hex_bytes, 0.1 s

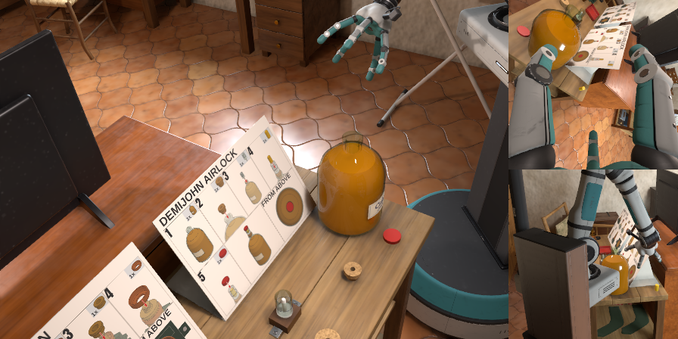R 185 688 1148, -59 58 -56, -69 0 72, 158, tips 0 -90 147, 85 -28 147, 53 73 147, -53 73 147, -85 -28 147. Base. Camera 1033, -7 68 73, 100 10 0

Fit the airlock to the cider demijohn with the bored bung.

7F78177F88008008000008008008008008008008008008008008008008008008007FA844800
